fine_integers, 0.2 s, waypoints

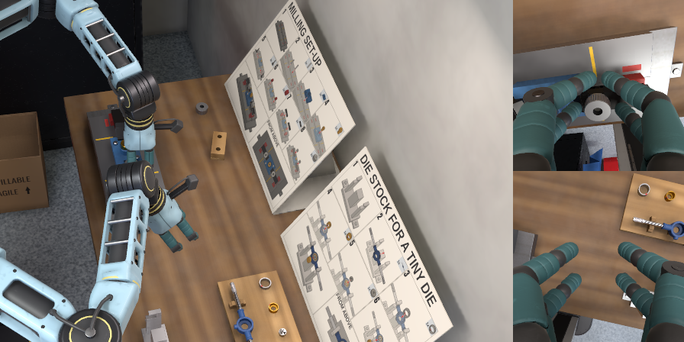R 463 -139 1036, 42 10 -90, 24 -97 0, 38, tips 19 -27 131, 19 27 131, -19 27 131, -19 -27 131. L 437 122 944, 0 0 -100, -15 -99 0, 3, tips 19 10 131, 19 -9 131, -19 -26 131, -19 26 131. Base. Camera 224 -1083 2387, 24 60 -76, 96 -28 8
46309,-13918,103609,-29989,-3601,-6724,3760,1858,-2704,13116,1857,2675,13110,-1857,2663,13091,-1857,-2685,13112,43744,12182,94388,31321,-2417,-44,322,1858,994,13144,1857,-948,13105,-1857,-2559,13118,-1857,2593,13090,0,0,0

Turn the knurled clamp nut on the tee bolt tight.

46314,-13927,103608,-29988,-3601,-6734,3813,1857,-2740,13049,1857,2707,13115,-1857,2738,13126,-1857,-2715,13118,43666,12924,94437,31173,3876,-58,301,1858,1044,13145,1857,-932,13109,-1857,-2596,13126,-1857,2596,13090,11,-7,-3
